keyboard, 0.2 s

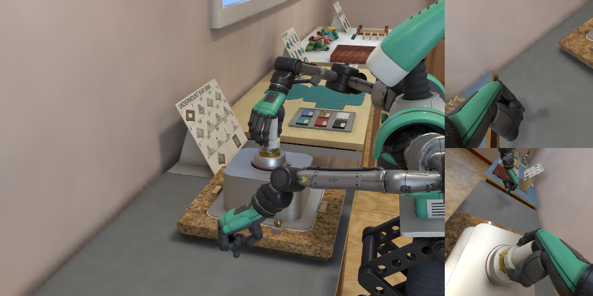R 141 500 1379, 0 100 1, -61 1 -79, 48, tips 16 16 124, 21 80 125, 4 80 125, -12 76 122, -28 77 109. L 32 609 949, -1 100 0, 98 1 -21, 0, tips 22 -44 81, 17 -48 125, 6 -43 75, -10 -40 66, -22 -38 60. Base. Camera 1513, 0 36 93, 100 0 0

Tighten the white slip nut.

R> f1 s1 e22 x14 thumb -1 -14 5 index 1 8 2 middle 0 4 2
